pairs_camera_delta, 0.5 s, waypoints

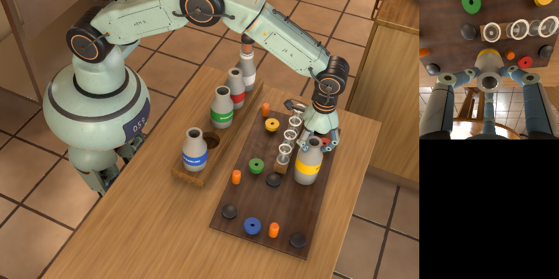R 290 12 1287, 0 65 76, 83 -42 37, 42, tips 0 -28 148, 26 15 147, -25 14 147. Base. Camera 1145, 1 -65 -76

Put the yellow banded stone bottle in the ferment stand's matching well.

position x=+1 y=-18 z=-20 grip=-18 thumb thumb_x=+0 thumb_y=+25 thumb_z=-11 index index_x=-28 index_y=-15 index_z=-15 middle middle_x=+28 middle_y=-15 middle_z=-16
